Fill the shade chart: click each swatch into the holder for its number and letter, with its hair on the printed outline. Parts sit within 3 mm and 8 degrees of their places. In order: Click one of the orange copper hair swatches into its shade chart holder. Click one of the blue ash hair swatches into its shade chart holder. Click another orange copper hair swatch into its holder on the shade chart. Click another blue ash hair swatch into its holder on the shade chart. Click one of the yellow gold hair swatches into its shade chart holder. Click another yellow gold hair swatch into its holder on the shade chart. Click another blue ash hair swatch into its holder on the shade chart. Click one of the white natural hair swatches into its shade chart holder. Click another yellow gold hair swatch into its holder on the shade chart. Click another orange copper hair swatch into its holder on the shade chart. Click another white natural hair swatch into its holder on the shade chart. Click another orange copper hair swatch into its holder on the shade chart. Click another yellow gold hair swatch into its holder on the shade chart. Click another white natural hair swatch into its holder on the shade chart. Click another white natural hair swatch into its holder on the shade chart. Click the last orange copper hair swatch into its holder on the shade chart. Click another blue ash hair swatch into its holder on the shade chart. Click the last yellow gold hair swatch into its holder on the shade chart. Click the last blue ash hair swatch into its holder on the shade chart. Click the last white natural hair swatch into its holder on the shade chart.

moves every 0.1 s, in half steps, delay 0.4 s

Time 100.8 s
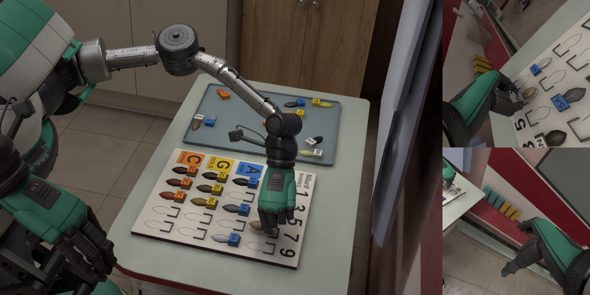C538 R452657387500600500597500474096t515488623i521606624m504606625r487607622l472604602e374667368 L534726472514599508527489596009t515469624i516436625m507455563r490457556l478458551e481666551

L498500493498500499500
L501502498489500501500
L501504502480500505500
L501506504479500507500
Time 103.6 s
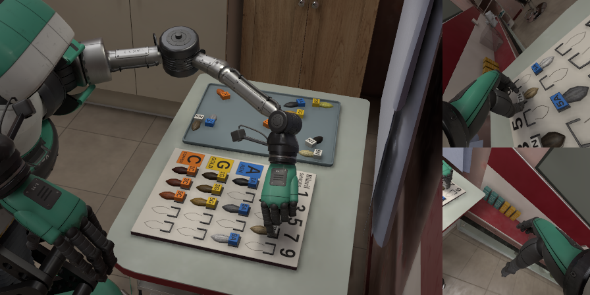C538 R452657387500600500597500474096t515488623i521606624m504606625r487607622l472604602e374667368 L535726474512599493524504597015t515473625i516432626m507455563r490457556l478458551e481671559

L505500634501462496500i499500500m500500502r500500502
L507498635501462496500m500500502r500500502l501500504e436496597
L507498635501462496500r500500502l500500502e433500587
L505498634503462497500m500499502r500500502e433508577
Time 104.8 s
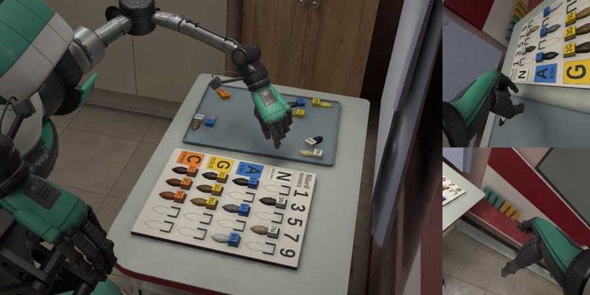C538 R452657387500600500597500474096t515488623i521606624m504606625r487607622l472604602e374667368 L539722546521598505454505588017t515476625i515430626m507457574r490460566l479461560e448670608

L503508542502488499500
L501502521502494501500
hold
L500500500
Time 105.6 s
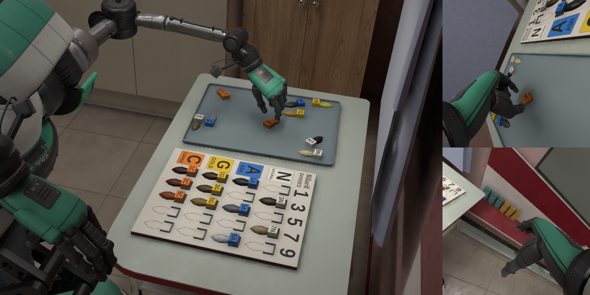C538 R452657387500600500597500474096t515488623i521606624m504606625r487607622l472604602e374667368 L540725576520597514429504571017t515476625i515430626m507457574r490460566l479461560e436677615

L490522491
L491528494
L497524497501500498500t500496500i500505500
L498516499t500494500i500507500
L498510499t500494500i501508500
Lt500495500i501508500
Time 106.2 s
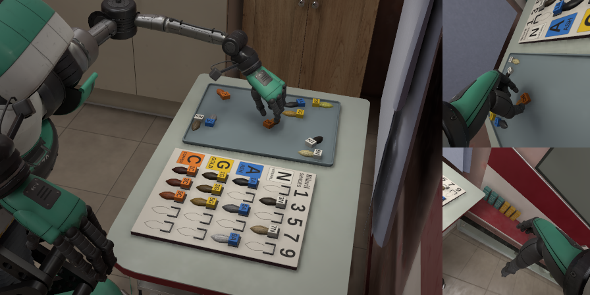C538 R452657387500600500597500474096t515488623i521606624m504606625r487607622l472604602e374667368 L539728575519597514430504571017t515476625i515430626m507457574r490460566l479461560e436678615

Lt501492498i502510497m500500499r500500499l500500499
Lt502484494i503518493m500500497r500500497l501500498
L499500502t503476491i504524490l501500497
L499490502i504523491m500500497r500500497
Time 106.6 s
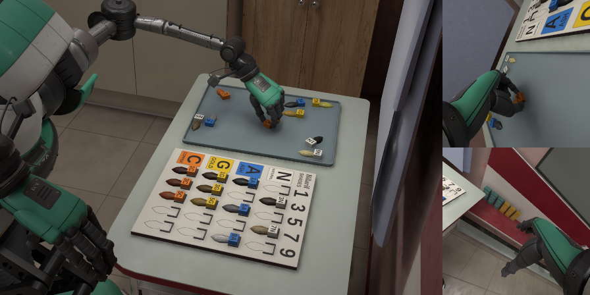C538 R452657387500600500597500474096t515488623i521606624m504606625r487607622l472604602e374667368 L539731574520597514430504571011t515472625i515435626m507457574r490460566l479461560e435678615

L500478500t503477492i504522491m500500497r500500497l501500497
L496464493500496500500m500500497r500500497
L491458481500490500500m500500497r500500497l500500498
L474462458501476502500m500500497r500500497l500500498
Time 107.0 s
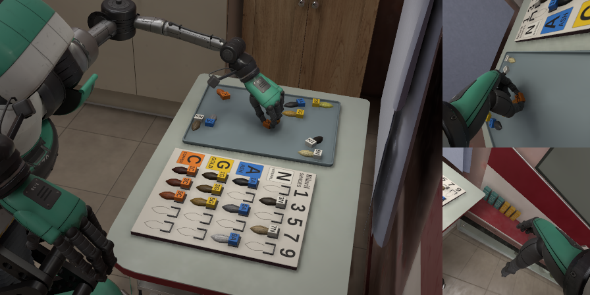C538 R452657387500600500597500474096t515488623i521606624m504606625r487607622l472604602e374667368 L539732574520597514430504571009t515471624i515438626m507456572r490460564l479461558e435678615

L461470431501460502500
L446482409503446505500t504478492m500500497r500499498l500499498
L438492394503438505500
L433498387501432504500
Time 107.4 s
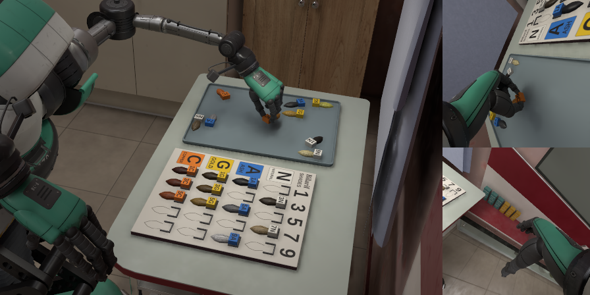C538 R452657387500600500597500474096t515488623i521606624m504606625r487607622l472604602e374667368 L538726573520597515427504568009t514470624i517438626m507456568r490460560l479461555e435678615

L432500384501430504500m500499498r499499499l500499499e594446443
L432500384501430504500e606434417
L430500384500430506500e609428395
L430500384498430508500t504478492r500499499l500499499e606444371
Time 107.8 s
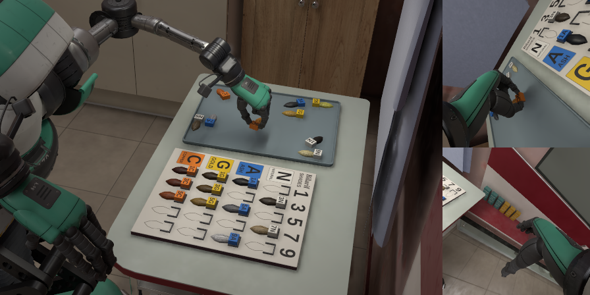C538 R452657387500600500597500474096t515488623i521606624m504606625r487607622l472604602e374667368 L527722556510597522408500539009t515470624i517438626m507456565r491459558l479460552e438676614

L430498384498430508500e592458361
L428502385498430508500e571458352
L428500385498428508500e546440347
L427500387496428507500e521436346
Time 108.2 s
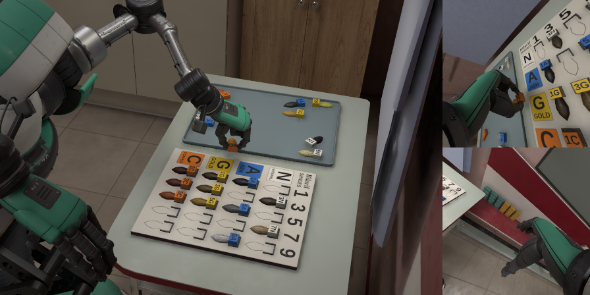C538 R452657387500600500597500474096t515488623i521606624m504606625r487607622l472604602e374667368 L512722532496597524401498490009t515470624i517438626m507455563r490459557l478459551e459663598

L427500387496430505500e503444354
L429508394496432505500e497472373
L436512402494436507500e489482389
L447514419495448505500e488494414
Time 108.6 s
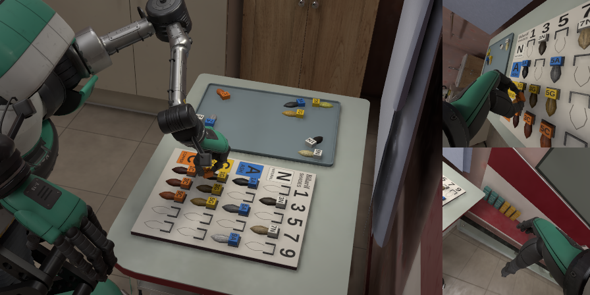C538 R452657387500600500597500474096t515488623i521606624m504606625r487607622l472604602e374667368 L497722509482597517418494443009t516470624i517438626m507455563r490458556l478458551e474653568

L461514438495460503500e493506440
L476510460495476503500t504477492r500499500
L487504480495488503500
L494500492498494501500
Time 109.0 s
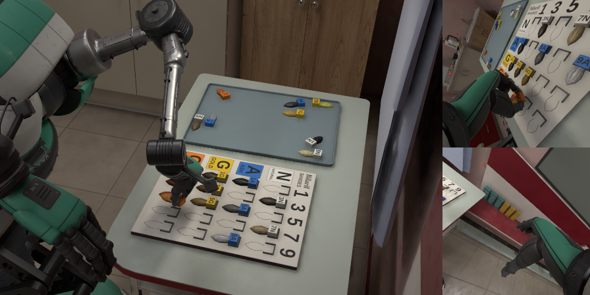C538 R452657387500600500597500474096t515488623i521606624m504606625r487607622l472604602e374667368 L482723486475597504453492412009t516470624i517438626m507455563r490458556l478458551e474645540

L499500498
L500500500499500502500
hold
hold
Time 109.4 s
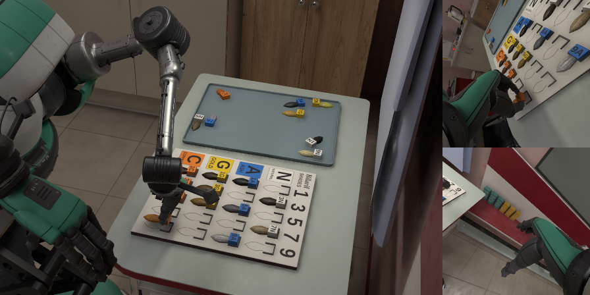C538 R452657387500600500597500474096t515488623i521606624m504606625r487607622l472604602e374667368 L476725477474597497471489405009t516471624i517438626m507455563r490457556l478458551e473647531

L502510501501502502500
L504518501503502505500
L502518501503502505500
L502510501
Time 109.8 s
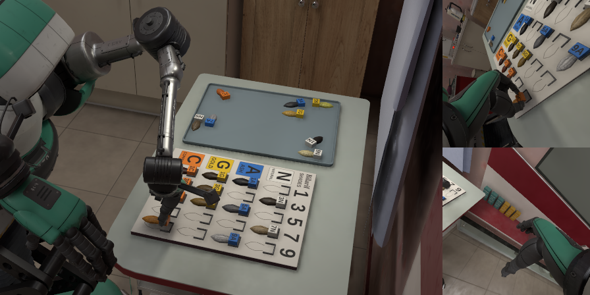C538 R452657387500600500597500474096t515488623i521606624m504606625r487607622l472604602e374667368 L476726477473596496473489404009t517471624i517438626m507455563r490457556l478458551e473647531

L501504504
L500502506
L499502502509500496500
L499504498520500495500
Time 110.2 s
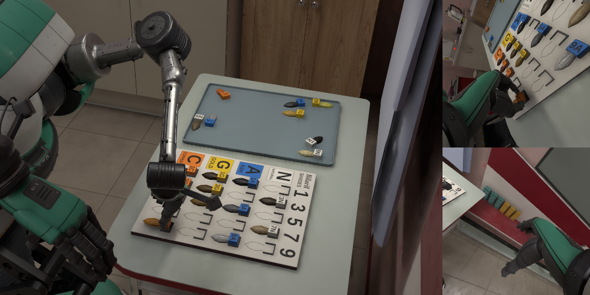C538 R452657387500600500597500474096t515488623i521606624m504606625r487607622l472604602e374667368 L477729477471596498472489405009t517471624i517438626m507455563r490457556l478458551e474649530

L500506494522500494500
L500510494518500495500
L497514497
L496520499504500499500
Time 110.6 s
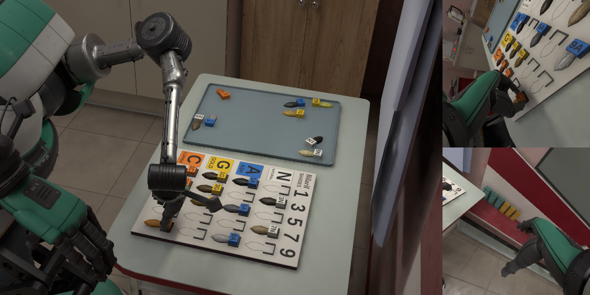C538 R452657387500600500597500474096t515488623i521606624m504606625r487607622l472604602e374667367 L477729477471596500472492405009t518471624i517438625m507455563r490457556l478458551e474650529

L496522501t503478493e505520497
Lt501478493
L498510499
L500500500
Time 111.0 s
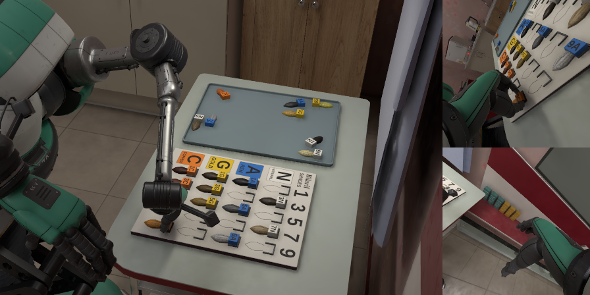C538 R452657387500600500597500474096t515488623i521606624m504606625r487607622l472604602e374667368 L477730477475596512472504404009t517470624i517438625m507455563r490457556l478458551e472651522

L500496500
L500494500
L500494500
hold
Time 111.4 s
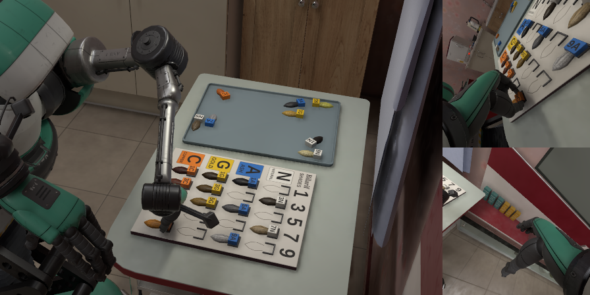C538 R452657387500600500597500474096t515488623i521606624m504606625r487607622l472604602e374667368 L477730476475596513472505404009t516470624i517437625m507455563r490457556l478458551e473653522

hold
L500498500t501489497i501512496
L500500500t500500499i500501500
Lt500501500i500499500
L500496500t500501500i500499500
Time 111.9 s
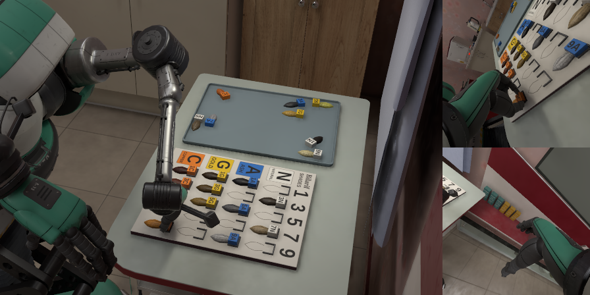C538 R452657387500600500597500474096t515488623i521606624m504606625r487607622l472604602e374667368 L477730477475596513472505404009t516470624i517437625m507455563r490457556l478458551e473653522

L498490499t500501500i500498500
L500484500t500502500i500498500
L505476505t500503500i500497500
L512472516m500501505r500501502l500501501
L527474538499500498500t499501500i499498499m500501506r500502506l501502505
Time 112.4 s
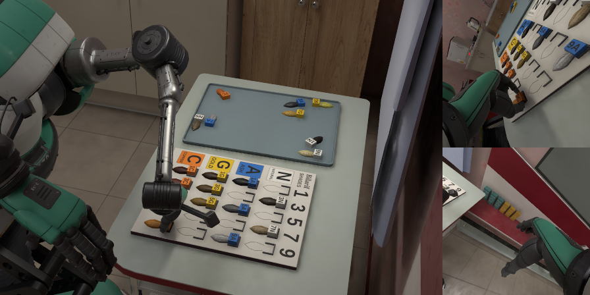C538 R452657387500600500597500474096t515488623i521606624m504606625r487607622l472604602e374667368 L477729476475596513472505404013t516473624i517435626m507455563r490457556l478458551e473652522

L545480562499500496500m500500506r500501504l500501504
L562490585498498493500i499500500m500500506l501501506e509480575
L571496598498498493500m500500505r500500502e506482585
L575500605498500493500m500500502l501501504e501484587
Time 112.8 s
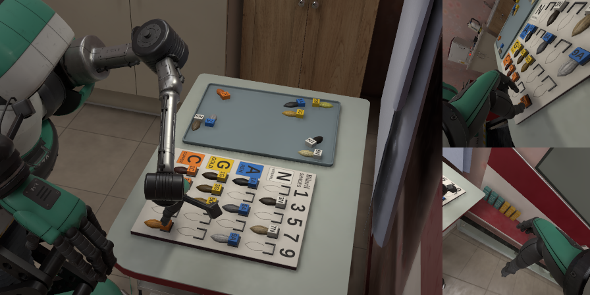C538 R452657387500600500597500474096t515488623i521606624m504606625r487607622l472604602e374667368 L479724479475596512472505404016t516475624i516432626m507456566r490458557l478459551e473650524

L577500606500500492500m500500502r500500502l500500502
L577500606500498492500r500500502
L577498606500498492500r500500502
L577500606498500491500
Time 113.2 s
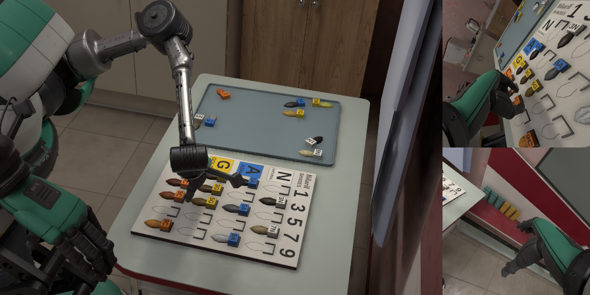C538 R452657387500600500597500474096t515488623i521606624m504606625r487607622l472604602e374667368 L492722497479597510473504404017t515475624i515431626m507456573r490459562l479461558e474646539

L577498606498500491500r500501501e486502567
L577498606500498492500r500501501e484502558
L577498604500498492500r500501501e488518559
L577500604498500491500e491534562
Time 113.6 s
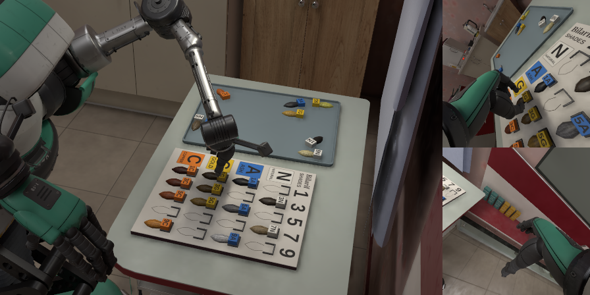C538 R452657387500600500597500474096t515488623i521606624m504606625r487607622l472604602e374667368 L508722519484598509474504404016t515475624i515431626m507457574r490459564l479461559e473646557

L577500606498500491500e492542560
L576500608500498492500e492544552
L576500608500498492500e495544540
L577500606499498489500e497542532
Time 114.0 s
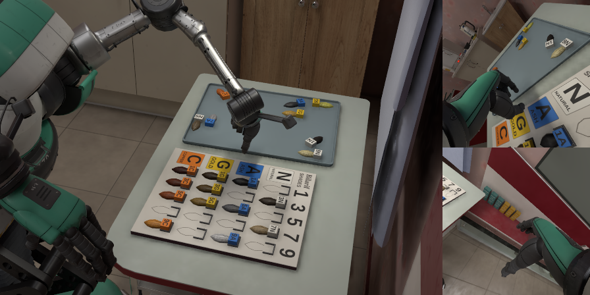C538 R452657387500600500597500474096t515488623i521606624m504606625r487607622l472604602e374667368 L524722541489599507475504403016t515475624i515431626m507457574r490460566l479461559e471648571

L577502604e501538521
Re496494501 L573504599500500492500e504534509
L567512591500500492500e508538502
L555510573498498491500e508524494
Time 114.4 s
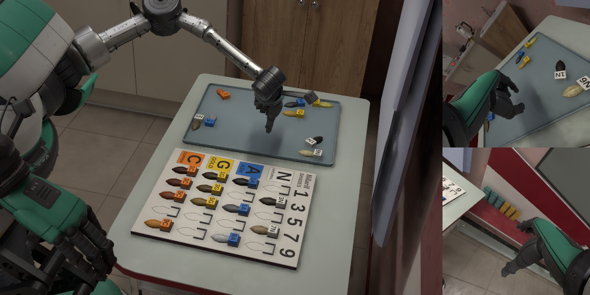C538 R452657387500600500597500474096t515488623i521606624m504606625r487607622l472604602e374667368 L541723563493600506476504403016t515475624i515431626m507457574r490460566l479461559e469656582

L539516554500500494500
L526508528
L513504514501500496500
hold
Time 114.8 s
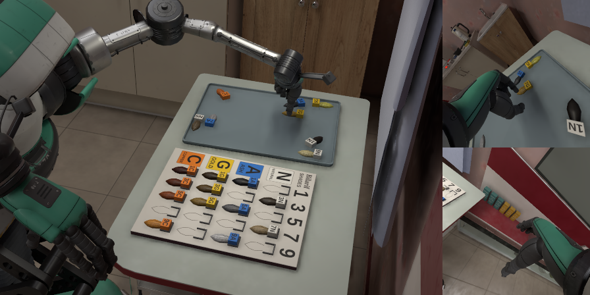C538 R452656387500600500597500474096t515488623i521606624m504606625r487607622l472604602e374667368 L555724583498600504477504403016t515475624i515431626m507457574r490460566l479461559e470664585

hold
hold
hold
hold
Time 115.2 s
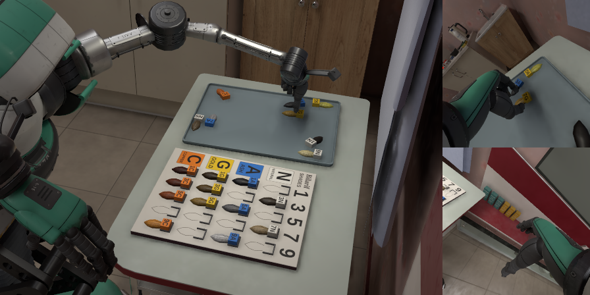C538 R452657387500600500597500474096t515488623i521606624m504606625r487607622l472604602e374667368 L560726589501600504477504403016t515475624i515431626m507457574r490460566l479461559e471667583

L511510499
L517520498498498499500
L515526498
L509522498t500498500i500503500
L502516499t500496500i500505500
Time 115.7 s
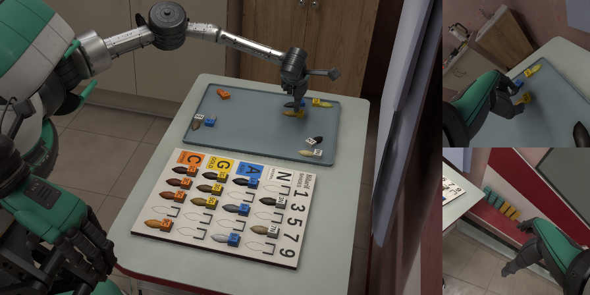C538 R452657387500600500597500474096t515488623i521606624m504606625r487607622l472604602e374667368 L560726589501600504477504403016t515475624i515431626m507457574r490460566l479461559e471667583

L500508500i500505500
Lt500496500i500506500
Lt499500500i500502499
Lt500492498i501510497m500500499r500500499l500500499
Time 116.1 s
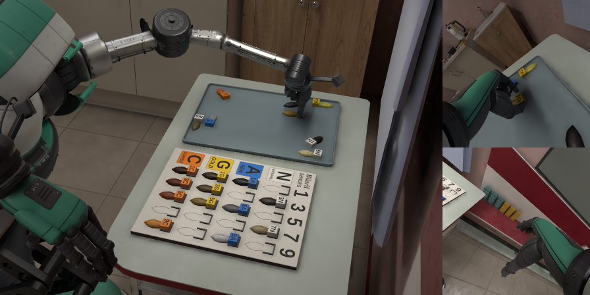C538 R452657387500600500597500474096t515488623i521606624m504606625r487607622l472604602e374667368 L563731589501600503478504403015t515474624i515433626m507457574r490460566l479461559e474670579

L498498499t502483495i503517494m500500497r500500497l500500497
L498490499t503478493i504522492l501500497
L498478499t502478493m500500497r500500497
L497466495m500500497r500500497l501499498
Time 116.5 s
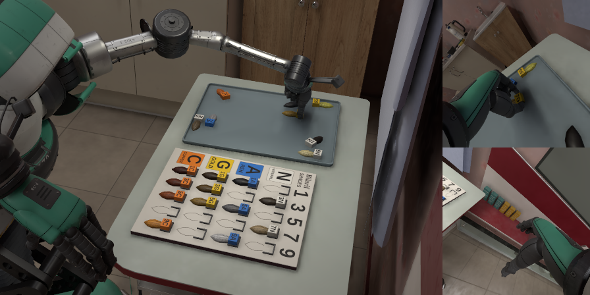C538 R452657387500600500597500474096t515488623i521606624m504606625r487607622l472604602e374667368 L563731589501600504478504403011t515472624i515436626m507457574r490460566l479461559e474670579

L492458485m500500497l500500498
L476462460m500500497r500500497l500500498
L462470436498500501500t503478493m500500497l500500498e486472515
L446484415496502501500m500500497r500499497l500499498e485472517
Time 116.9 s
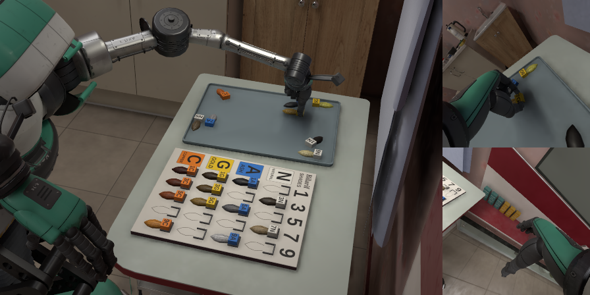C538 R452657387500600500597500474096t515488623i521606624m504606625r487607622l472604602e374667368 L563729588501600504478504403009t515471624i517438625m507456570r490460562l479461556e474670580

L438494400495502503500
L432500392495502503500m500500497l500499498
L432500390493500502500t504478492m500499498r499499499
L432500390493500502500e506490487
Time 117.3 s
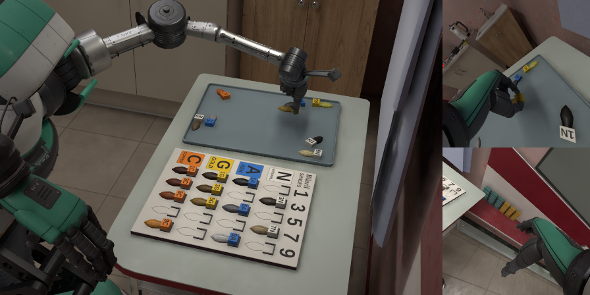C538 R452657387500600500597500474096t515488623i521606624m504606625r487607622l472604602e374667368 L557722579501600503478503403009t515471624i517438625m507456566r491460559l479460553e471665582

L433500388495500503500e511488476
L431500388495502503500m500499499r500498499l500499499e512486472
L431502388495502505500e516490463
L430500390495502505500e517492459
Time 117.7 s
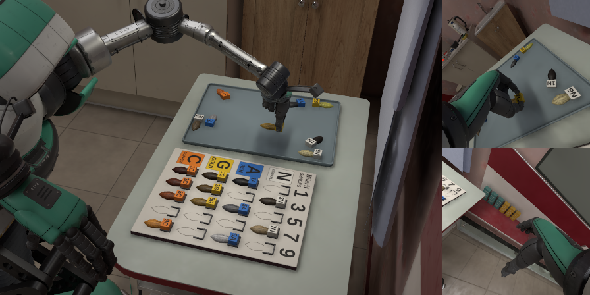C538 R452657387500600500597500474096t515488623i521606624m504606625r487607622l472604602e374667368 L543721556501600499477499403009t515471624i517438625m507456563r490459557l478459551e470662584

L430500390495500503500e519494451
L431500388493500502500e518482443
L431500388493502502500e516474432
L432502390495502503500e508466424
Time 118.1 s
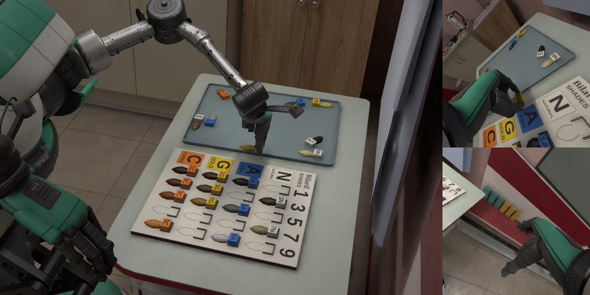C538 R452657387500600500597500474096t515488623i521606624m504606625r487607622l472604602e374667368 L529721533500600497475497403009t516470624i517437625m507455562r490457556l478458551e472660578

L432502390495502505500e507472421
L435506395e506482419
L440514407495500503500e501484421
L454516425e497486435
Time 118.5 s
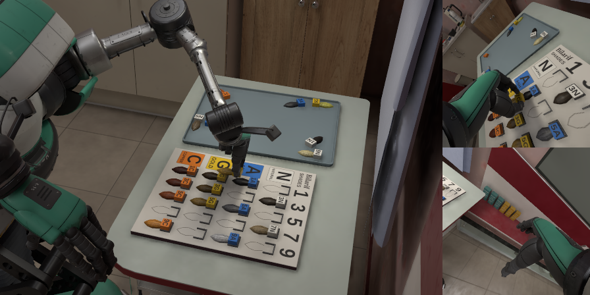C538 R452657387500600500597500474096t515488623i521606624m504606625r487607622l472604602e374667368 L515722510499600493474493404009t516470624i517437625m507455562r490457556l478458550e476656566

L465516445496502501500e500500454
L478510467e501504475
L490506485498500501500
hold
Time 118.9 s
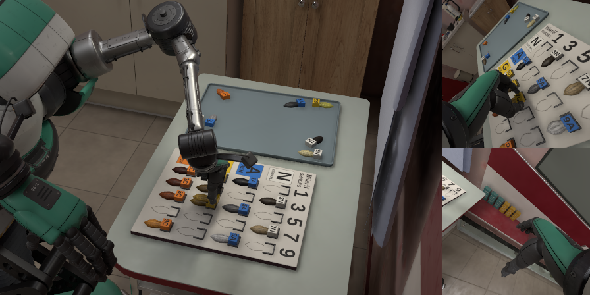C538 R452657387500600500597500474096t515488623i521606624m504606625r487607622l472604602e374667368 L502724490498600491474490404009t516470624i517437625m507455562r490457556l478458550e477651549

hold
hold
L498500499t504478493
hold
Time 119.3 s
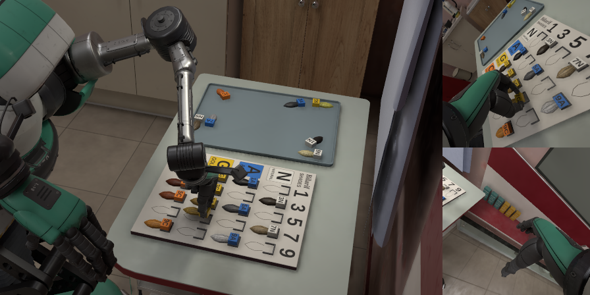C538 R452657387500600500597500474096t515488623i521606624m504606625r487607622l472604602e374667368 L498726483497599489474489404009t516470624i517437625m507455562r490457556l478458550e477651542

L500500500
hold
hold
L499508502501498502500
L499516504501496504500
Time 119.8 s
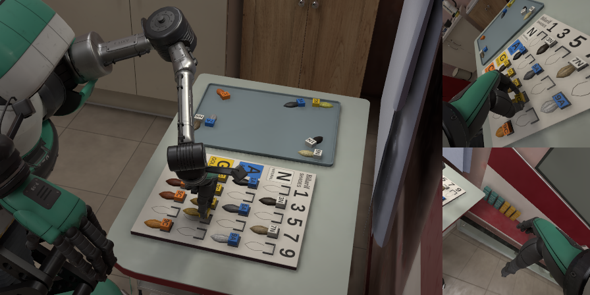C538 R452657387500600500597500474096t515488623i521606624m504606625r487607622l472604602e374667368 L498726483497599489474489404010t517470624i517438625m507455562r490457556l478458550e477652542

R500500500 L499516502
L501510502499498502500
L501504504
L502502507502500499500
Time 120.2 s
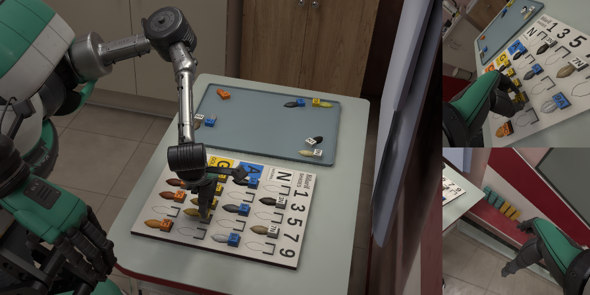C538 R452657387500600500597500474096t515488623i521606624m504606625r487607622l472604602e374667368 L498726483496599489474489404010t517470624i517438625m507455562r490457556l478458550e477652542

L499502502511500497500
L499504498518500495500
L499506496520500495500
L500510494518500495500
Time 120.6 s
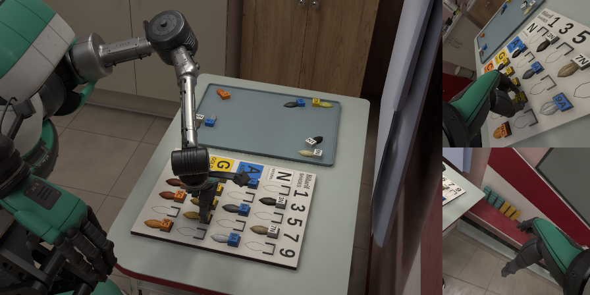C538 R452657387500600500597500474096t515488623i521606624m504606625r487607622l472604602e374667368 L498729484495599489476488404010t518471624i517438625m507455562r490457556l478458550e478654542

L499516496511500497500
L499520498
L500522500
Lt500479493i503522492
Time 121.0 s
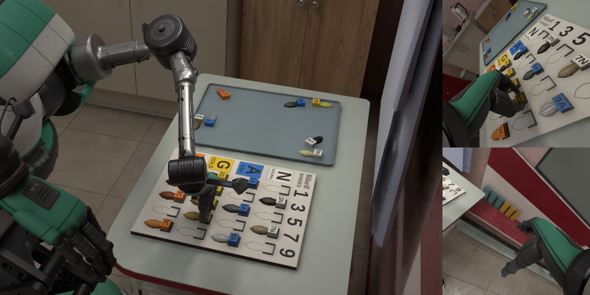C538 R452657386500600500597500474096t515488623i521606624m504606625r487607622l472604602e374667368 L498729484498600499476499403010t518471624i517438625m507455562r490457556l478458550e477654536

L500512500
L500502500
L502496501
L502494501
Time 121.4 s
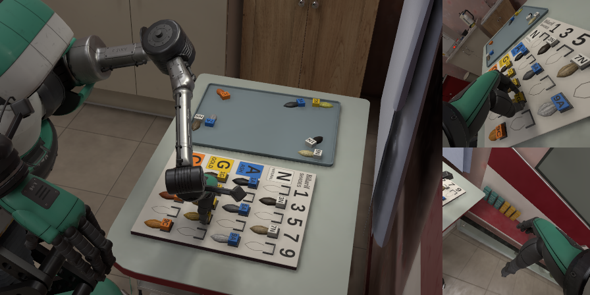C538 R452657387500600500597500474096t515488623i521606624m504606625r487607622l472604602e374667368 L498730483500600504476504403009t518470624i517438625m507455562r490457556l478458550e477655533

L501496498500500500500
L501496498
hold
hold
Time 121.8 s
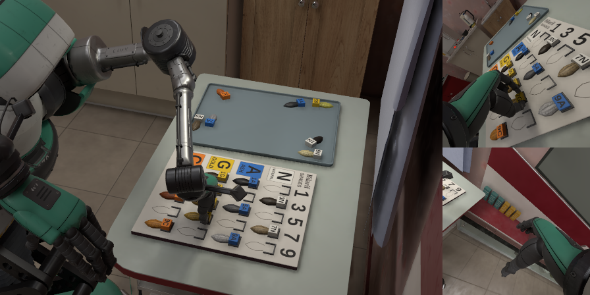C538 R452657387500600500597500474096t515488623i521606624m504606625r487607622l472604602e374667368 L498730483499600504476504403010t519471624i520438626m507455562r490457556l478458550e477655533

L500500500t499489497i498512496
Lt501500500i500501500
Lt500501500i501499500
L500498500t500501500i501499500e497492497
L500492500t500502500i501498500
L502484501t500502500i501498500
L507476506t500503500i501497500
